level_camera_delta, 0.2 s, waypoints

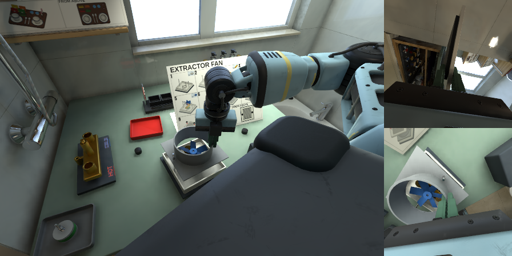R 67 423 377, 0 100 0, 100 0 -5, 2. L -417 533 -183, -16 0 99, -1 -100 0, 16. Base. Head -39 43. Camera 557, 0 69 73, 100 0 0

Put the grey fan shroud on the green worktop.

R500474500500500500498 L500500500501500500484 B500500500
